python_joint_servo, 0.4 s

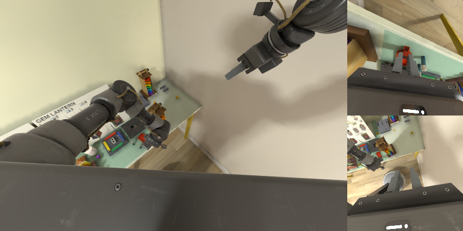R joints 128 42 -92 133 -71 16 147, 446 -174 552, 33 29 -90, 66 -75 0, 26. L joints 70 -1 -137 97 -74 -35 -102, 382 188 39, 25 36 -90, -84 55 -1, 14. Torso joints 916. Base. Camera 120 4 798, 53 3 -85, 5 -100 0
right.servo_j([2.239, 0.735, -1.609, 2.321, -1.232, 0.272, 2.574])
right.gripper.move(0.026)
left.servo_j([1.216, -0.024, -2.400, 1.697, -1.284, -0.605, -1.776])
left.gripper.move(0.014)
torso.move(0.916)
base.move(0.000, 0.000, 0.000)

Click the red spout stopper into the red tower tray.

right.servo_j([2.239, 0.733, -1.609, 2.320, -1.232, 0.272, 2.575])
left.servo_j([1.200, -0.025, -2.407, 1.669, -1.265, -0.613, -1.798])
left.gripper.move(0.000)
